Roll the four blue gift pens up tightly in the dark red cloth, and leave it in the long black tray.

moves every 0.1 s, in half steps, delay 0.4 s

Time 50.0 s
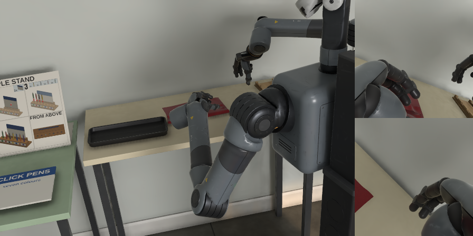C529 R549681651499600507465493593062t517507623i527586625m506586624r487540567e647629607 L516687616580540545543514411040t517481624i526425624m506425624r487460566e503700487

hold
hold
hold
Lt504498501i500496501
Lt529484498i502481499m500487503r500501507
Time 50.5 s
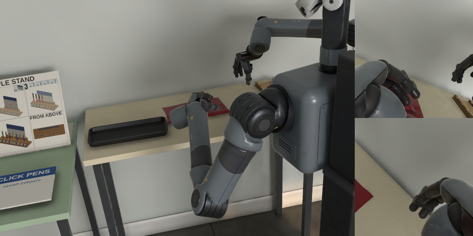C529 R549681651499600507465493593062t517507623i527586625m506586624r487540567e647629607 L516687616580540545543514411040t517481624i526425624m506425624r487460566e503700487

Lt549463486i504459492m500463501r500491533
Lt548444469i506443476m500441490r497450552
Lt520436457m500443479r492407530
Lt493450464m500461477r491407496
Lt485472480i501493493r494443477
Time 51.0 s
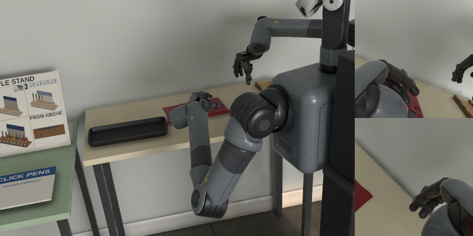C529 R549681651499600507465493593062t517507623i527586625m506586624r487540567e647629607 L516687616580540545543514411043t535474624i527412625m506417627r487461571e503700487

Lt489489493i501495494m500492492
Lt493495497r499495494
L504510502r500498497
L513528506500498500500t498499499
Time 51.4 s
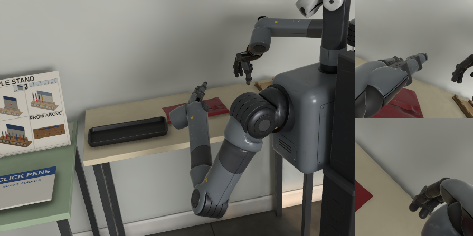C529 R549681651499600507465493593062t517507623i527586625m506586624r487540567e647629607 L516687616580540545543514411031t568405579i533362602m506352607r479366607e503700487

L518540510500496500500t499499499r500498497
L520544509500496500500
L513544506500496500500
L507538503
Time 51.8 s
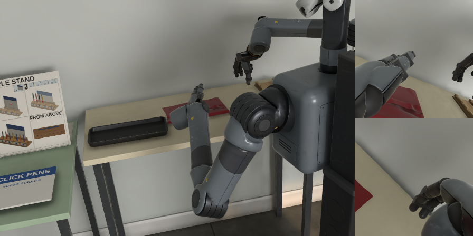C529 R549681651499600507465493593062t517507623i527586625m506586624r487540567e647629607 L516689616579540545543514411028t558397574i533358597m506347602r478357599e503700487

L501526502r500497497
hold
Lr500498497
Lr500498497
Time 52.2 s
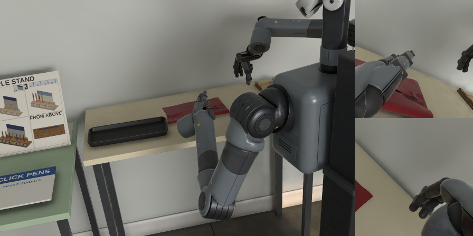C529 R549681651499600507465493593062t517507623i527586625m506586624r487540567e647629607 L520697618578540547546514412028t558397574i533358596m506347601r478358600e508702487

Lr500500499
Lr500501500
Lr500502502
Lr500502502
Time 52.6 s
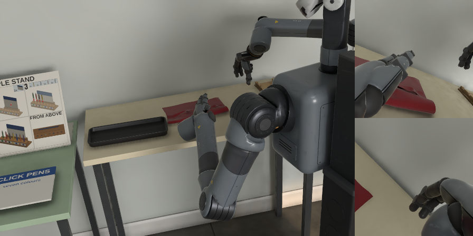C529 R549681651499600507465493593062t517507623i527586625m506586624r487540567e647629607 L520700618578541548546516412028t558396574i533358596m506347601r478355596e508702486

hold
L499504506r500502502
L495506519r500502502
L494508529
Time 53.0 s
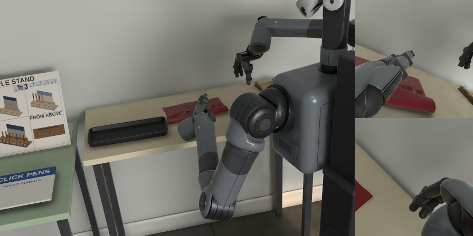C529 R549681651499600507465493593062t517507623i527586625m506586624r487540567e647629607 L520700618578541548546515412028t558396574i533358596m506347601r478355595e508702486

L494508532r500502502
L496506524r500502503
L497504511
hold
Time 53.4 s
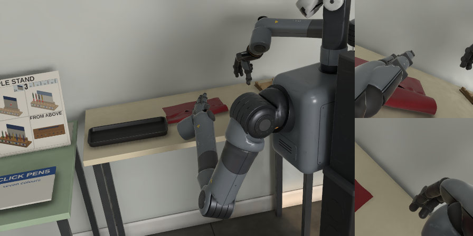C529 R549681651499600507465493593062t517507623i527586625m506586624r487540567e647629607 L519701621578541548546516412028t558396574i533358596m506347601r478356596e508702488

Lr500500501
R501500502 Lr500501502
Lr500501501
Lr500501501
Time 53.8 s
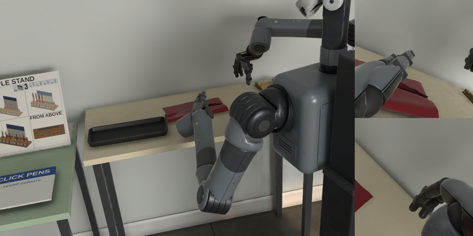C529 R549681651499600507465493593062t517507623i527586625m506586624r487540567e647629607 L519701625578541548546515412028t558396574i533358596m506347601r478357598e507701493

hold
hold
L495508519
L492510540
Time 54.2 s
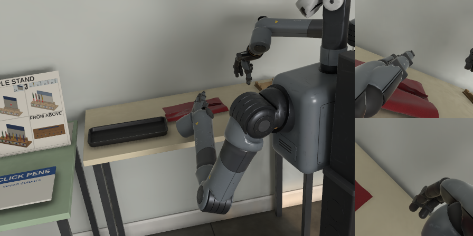C529 R549681651499600507465493593062t517507623i527586625m506586624r487540567e647629607 L519701625578541548546515412028t558396574i533358596m506347601r478356598e507701493

R498502501 L492510547
R498502501 L493510549
L492510547
L492508545
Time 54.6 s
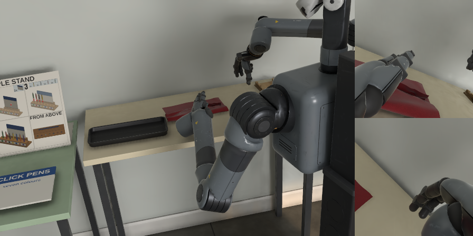C529 R550681651499600507465493593062t517507623i527586625m506586624r487540567e647629607 L518701628578541548546516412028t558396574i533358596m506347601r478356597e507701495

L493494528
L499478506
L505468481
L507468463r500500499
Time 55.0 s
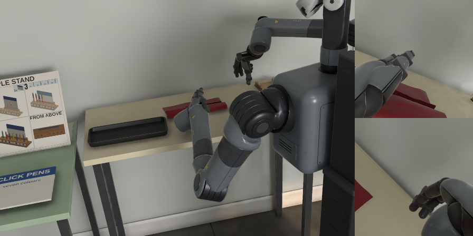C529 R549681651499600507465493593062t517507623i527586625m506586624r487540567e647629607 L516702638578541548546516412028t558396574i533358596m506347601r478356597e505699505

L508476460
L507484465r500499499
L503492482
L501498494
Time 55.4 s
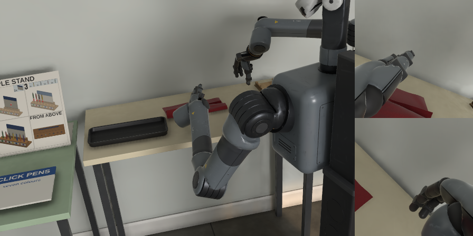C529 R549681651499600507465493593062t517507623i527586625m506586624r487540567e647629607 L516698637578541547546514412028t558396574i533358596m506347601r478356598e504698507

hold
hold
hold
hold
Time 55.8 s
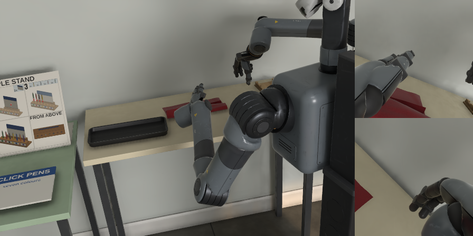C529 R549681651499600507465493593062t517507623i527586625m506586624r487540567e647629607 L517695631578541548546514412028t558396574i533358596m506347601r478356597e505700500

L501508486500504500500
L505516474500506500500
L504526479
L500528493
L497520511
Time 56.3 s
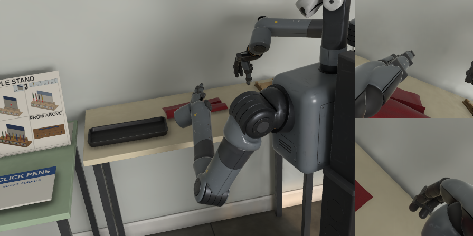C529 R549681651499600507465493593062t517507623i527586625m506586624r487540567e647629607 L518695631578540547546514412028t558396574i533358596m506347601r478356597e505700500

L497510525
L496510531
L494508529r500501501
L497506518
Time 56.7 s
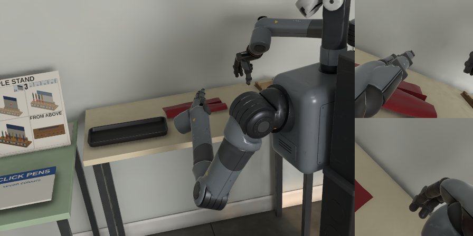C529 R549681651499600507465493593062t517507623i527586625m506586624r487540567e647629607 L518700627579540545544514411028t558396574i533358596m506347601r478356597e505700496

L500504507
Lr500501501
hold
hold
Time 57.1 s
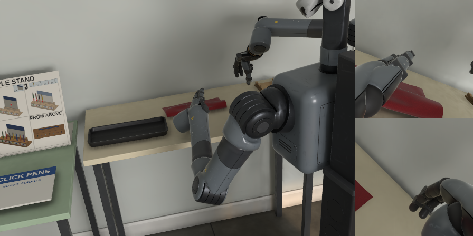C529 R549681651499600507465493593062t517507623i527586625m506586624r487540567e647629607 L517701633579541546543515411028t558396574i533358596m506347601r478355596e504699502

hold
hold
hold
L498506520
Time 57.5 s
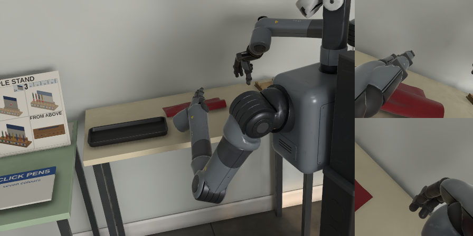C529 R549681651499600507465493593062t517507623i527586625m506586624r487540567e647629607 L517701634579541546543515411028t558396574i533358596m506347601r478356597e504699503

L495510538
L492510545
L494506539
L498488520
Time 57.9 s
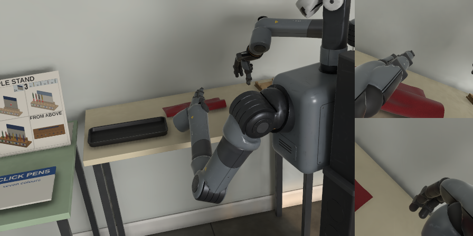C529 R549681651499600507465493593062t517507623i527586625m506586624r487540567e647629607 L517701634579541546543515411028t558396574i533358596m506347601r478356597e504699503

L502468499
L503460475
L506468461
L506482471
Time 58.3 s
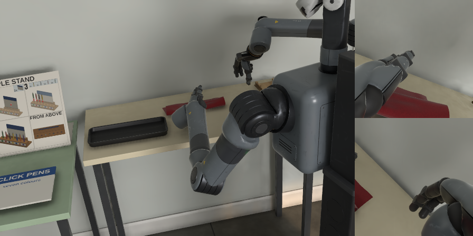C529 R549681651499600507465493593062t517507623i527586625m506586624r487540567e647629607 L516702642579541545543515411028t558396574i533358596m506347601r478356597e503696511

hold
hold
hold
L506510487500502500500
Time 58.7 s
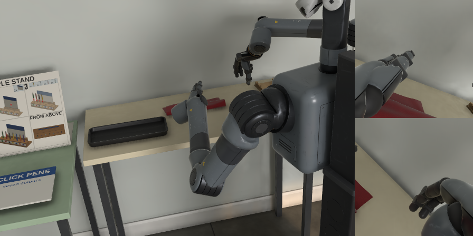C529 R549681651499600507465493593062t517507623i527586625m506586624r487540567e647629607 L516695638579541545544514411028t558396574i533358596m506347601r478356597e503697507

L511522477500504500500
L507530481
L501530494
L498522513r500499500
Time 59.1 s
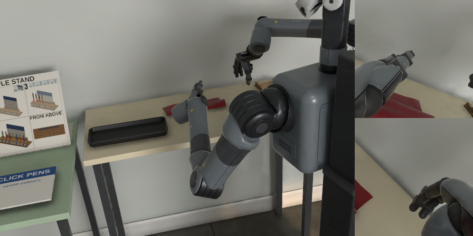C529 R549681651499600507465493593062t517507623i527586625m506586624r487540567e647629607 L517695637579540545544514411028t558396574i533358596m506347601r478356597e503697506

L499512524
L496512531r500501501
L496510531r500501501
L498508520
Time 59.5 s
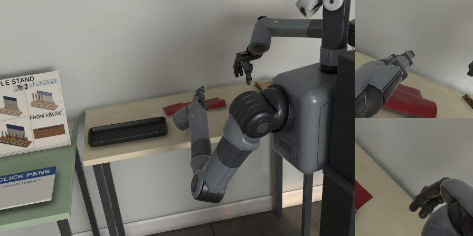C529 R549681651499600507465493593062t517507623i527586625m506586624r487540567e647629607 L518700634580540544542514410028t558396574i533358596m506347601r478356597e503698503

Lr500501501
hold
Lr500502502
Lr500502502
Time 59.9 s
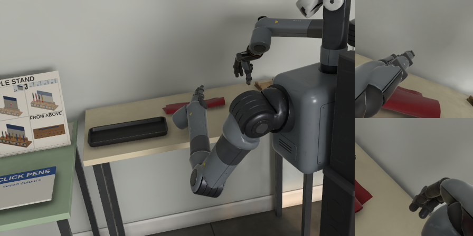C529 R549681651499600507465493593062t517507623i527586625m506586624r487540567e647629607 L517701640580541544542515410028t558396574i533358596m506347601r478355596e503697508

hold
hold
hold
L499506503r500502502
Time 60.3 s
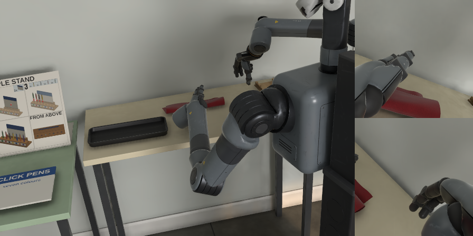C529 R549681651499600507465493593062t517507623i527586625m506586624r487540567e647629607 L517701640580541544542515410028t558396574i533358596m506347601r478355596e503697509

L498508520
L495508538r500501501
L493510546
L493508542
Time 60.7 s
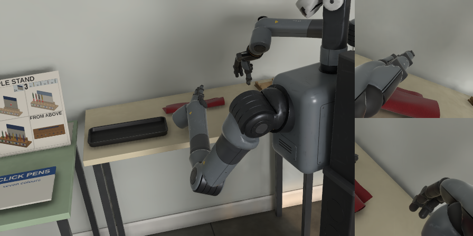C529 R549681651499600507465493593062t517507623i527586625m506586624r487540567e647629607 L517701640580541544542515410028t558396574i533358596m506347601r478356597e503697509

L496490521r500500501
L501470497
L503460475
L506466461r500500499
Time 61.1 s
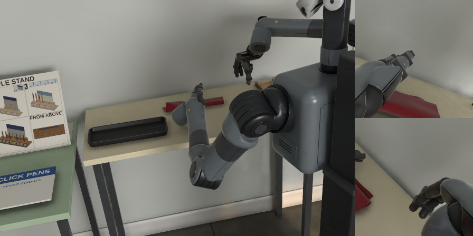C529 R549681651499600507465493593062t517507623i527586625m506586624r487540567e647629607 L516701647580541544542516410028t558396574i533358596m506347601r478357597e503694516

L506482471r500499499
hold
L500500500
hold
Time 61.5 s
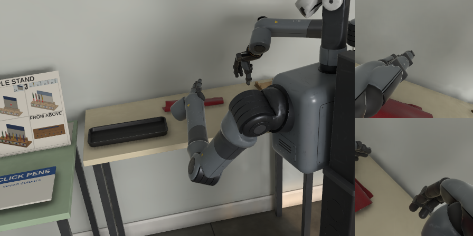C529 R549681651499600507465493593062t517507623i527586625m506586624r487540567e647629607 L516697647580541544542514410028t558396574i533358596m506347601r478357598e502694516

hold
Lr500500499
hold
L501500502r500500499
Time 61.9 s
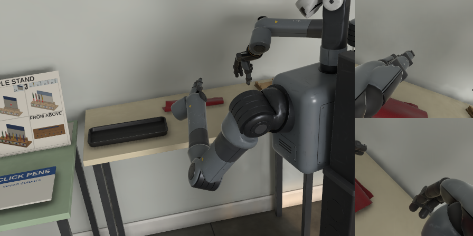C529 R549681651499600507465493593062t517507623i527586625m506586624r487540567e647629607 L517695644580541544542514410028t558396574i533358596m506347601r478355597e502695513

hold
Lr500500501
hold
hold
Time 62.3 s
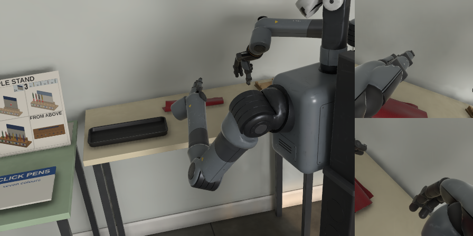C529 R549681651499600507465493593062t517507623i527586625m506586624r487540567e647629607 L517694644580541544542514410028t558396574i533358596m506347601r478356597e502695513

L501512490
L502524480r500500499
L501530483500502500500
L500528496r500500499
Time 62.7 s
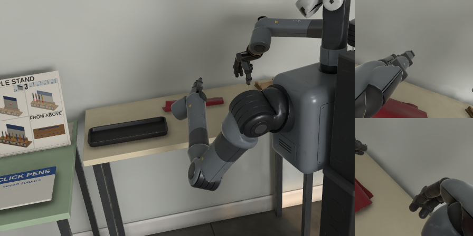C529 R549681651499600507465493593062t517507623i527586625m506586624r487540567e647629607 L517694644580541544542514410028t558396574i533358596m506347601r478355597e502695513

L498520513
L497512525
L496508531r500501502
L496508531
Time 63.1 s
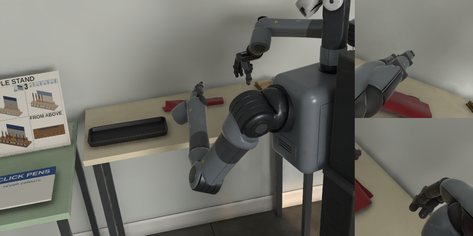C529 R549681651499600507465493593062t517507623i527586625m506586624r487540567e647629607 L517699641580540544542514410028t558396574i533358596m506347601r478356597e502696510

L495506519r500502503
L499506506
hold
L500506500r500502503
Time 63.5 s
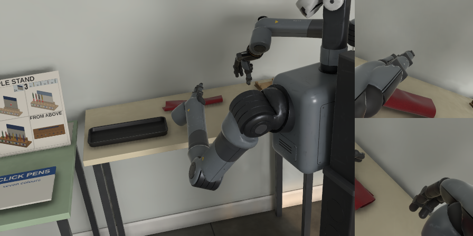C529 R549681651499600507465493593062t517507623i527586625m506586624r487540567e647629607 L517701645580541543541515410028t558396574i533358596m506347601r478355595e502694514

Lr500502502
hold
Lr501505505
Lr500502501
